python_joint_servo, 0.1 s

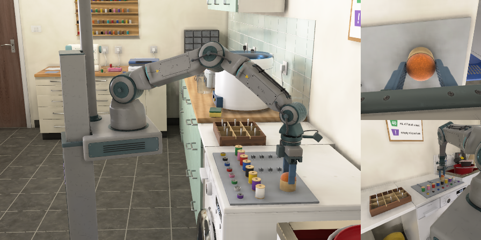R joints 34 64 -23 63 25 57 -44, 528 -467 52, 0 0 -100, -24 -97 0, 52. Torso joints 605. Base. Camera -198 -1643 624, 27 93 -27, 96 -28 0
arm.servo_j([0.587, 1.124, -0.398, 1.102, 0.429, 0.992, -0.770])
arm.gripper.move(0.052)
torso.move(0.605)
base.move(0.000, 0.000, 0.000)

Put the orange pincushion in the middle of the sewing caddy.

arm.servo_j([0.583, 1.116, -0.407, 1.104, 0.434, 1.001, -0.772])
arm.gripper.move(0.042)
